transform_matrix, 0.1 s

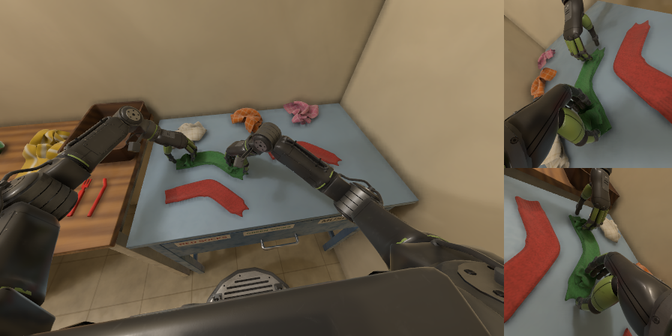R 511 -13 853, 0 2 -100, 71 71 1, 52, tips 15 13 125, 21 80 125, 4 80 125, -12 81 122, -28 83 109. L 582 196 850, -1 0 -100, -11 99 0, 52, tips 15 -13 124, 21 -80 125, 4 -80 125, -13 -81 122, -28 -83 109. Base. Head -8 52. Camera 98 -10 1374, 61 -9 -79, -14 -99 0
right matrix: -0.708 0.706 -0.005 0.511 0.706 0.708 0.016 -0.013 0.015 0.008 -1.000 0.853; gripper: 0.052; thumb: 0.015 0.013 0.125; index: 0.021 0.080 0.125; middle: 0.004 0.080 0.125; ring: -0.012 0.081 0.122; little: -0.028 0.083 0.109
left matrix: -0.994 -0.112 -0.015 0.582 -0.112 0.994 -0.001 0.196 0.015 0.001 -1.000 0.850; gripper: 0.052; thumb: 0.015 -0.013 0.124; index: 0.021 -0.080 0.125; middle: 0.004 -0.080 0.125; ring: -0.013 -0.081 0.122; little: -0.028 -0.083 0.109
base: 0.000 0.000 0.000
head: -0.141 0.909

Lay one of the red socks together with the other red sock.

right matrix: -0.708 0.706 -0.005 0.511 0.706 0.708 0.016 -0.013 0.015 0.007 -1.000 0.869; thumb: 0.015 0.013 0.124; ring: -0.013 0.081 0.122
left matrix: -0.993 -0.120 -0.015 0.582 -0.120 0.993 0.006 0.196 0.014 0.008 -1.000 0.866; ring: -0.012 -0.080 0.122; little: -0.027 -0.083 0.109
base: 0.000 0.000 -0.001
